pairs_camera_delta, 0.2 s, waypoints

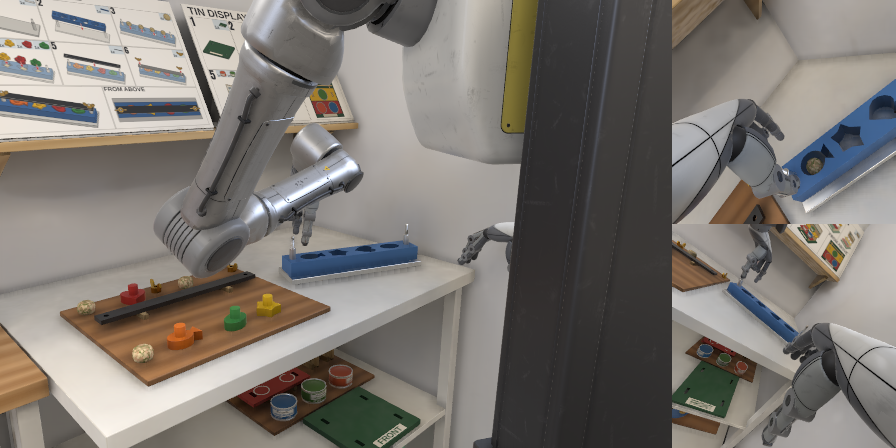R 297 101 1025, -22 84 50, -55 -53 65, 104, tips 9 -10 133, 25 112 135, 7 113 135, -11 113 131. L -75 22 1155, -6 96 27, 36 28 -89, 35, tips 13 -19 134, 16 -94 135, 7 -47 80, -11 -43 71. Base. Camera 415, 2 -97 -25

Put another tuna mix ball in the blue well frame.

R: position x=+0 y=+0 z=+0 rotation rx=+0.0 ry=+0.0 rz=-0.1 index index_x=+0 index_y=+0 index_z=+0 middle middle_x=+0 middle_y=+0 middle_z=+0 ring ring_x=+0 ring_y=+0 ring_z=+0 | L: position x=-48 y=+1 z=-22 rotation rx=-0.3 ry=+0.0 rz=-0.3 grip=-5 thumb thumb_x=+1 thumb_y=-2 thumb_z=+0 index index_x=+0 index_y=+10 index_z=+0 middle middle_x=+0 middle_y=+0 middle_z=+0 ring ring_x=+0 ring_y=+0 ring_z=+0 | base forward=+0 left=+0 turn_left=+0.0
